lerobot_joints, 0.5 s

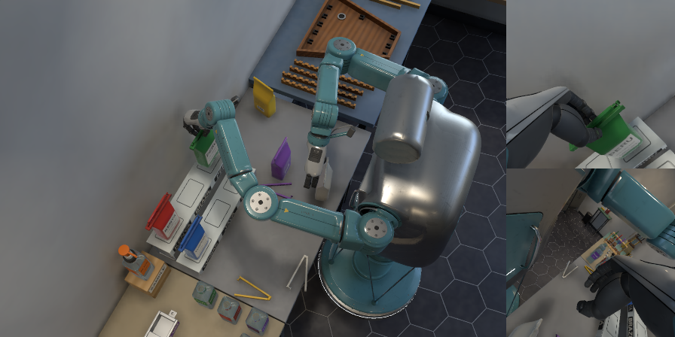R joints 96 12 -76 120 88 -67 13, 283 91 283, 0 0 -100, -10 100 0, 28, tips 15 25 124, 21 68 125, 4 68 125. L joints 101 16 -74 62 60 -81 44, 669 116 330, -1 1 -100, -100 -1 1, 11, tips 15 -33 124, 20 -59 125, 4 -60 125. Torso joints 316. Base. Camera 88 721 1641, 25 -38 -89, -89 -45 -6
{"right_j1.pos": 95.6, "right_j2.pos": 12.3, "right_j3.pos": -76.0, "right_j4.pos": 119.6, "right_j5.pos": 87.7, "right_j6.pos": -66.5, "right_j7.pos": 12.9, "right_grip.pos": 29, "right_thumb_x.pos": 15.0, "right_thumb_y.pos": 25.4, "right_thumb_z.pos": 124.3, "right_index_x.pos": 21.0, "right_index_y.pos": 67.9, "right_index_z.pos": 125.4, "right_middle_x.pos": 4.1, "right_middle_y.pos": 68.3, "right_middle_z.pos": 124.9, "left_j1.pos": 101.3, "left_j2.pos": 16.3, "left_j3.pos": -74.0, "left_j4.pos": 61.9, "left_j5.pos": 59.5, "left_j6.pos": -81.3, "left_j7.pos": 44.0, "left_grip.pos": 11, "left_thumb_x.pos": 14.9, "left_thumb_y.pos": -33.4, "left_thumb_z.pos": 124.1, "left_index_x.pos": 20.3, "left_index_y.pos": -58.8, "left_index_z.pos": 125.4, "left_middle_x.pos": 4.2, "left_middle_y.pos": -59.6, "left_middle_z.pos": 124.9, "t1.pos": 315.6, "forward.pos": 0.0, "left.pos": 0.0, "turn_left.pos": 0.0}

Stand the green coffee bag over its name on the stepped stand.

{"right_j1.pos": 95.6, "right_j2.pos": 12.3, "right_j3.pos": -76.0, "right_j4.pos": 119.7, "right_j5.pos": 87.7, "right_j6.pos": -66.5, "right_j7.pos": 12.9, "right_grip.pos": 29, "right_thumb_x.pos": 14.7, "right_thumb_y.pos": 25.3, "right_thumb_z.pos": 124.3, "right_index_x.pos": 21.0, "right_index_y.pos": 68.6, "right_index_z.pos": 125.3, "right_middle_x.pos": 4.1, "right_middle_y.pos": 67.8, "right_middle_z.pos": 125.0, "left_j1.pos": 100.2, "left_j2.pos": 16.4, "left_j3.pos": -74.2, "left_j4.pos": 62.4, "left_j5.pos": 58.8, "left_j6.pos": -80.7, "left_j7.pos": 45.1, "left_grip.pos": 0, "left_thumb_x.pos": 17.0, "left_thumb_y.pos": -50.1, "left_thumb_z.pos": 118.6, "left_index_x.pos": 20.3, "left_index_y.pos": -46.5, "left_index_z.pos": 121.0, "left_middle_x.pos": 3.9, "left_middle_y.pos": -54.0, "left_middle_z.pos": 122.9, "t1.pos": 315.7, "forward.pos": 0.0, "left.pos": 0.1, "turn_left.pos": 0.0}
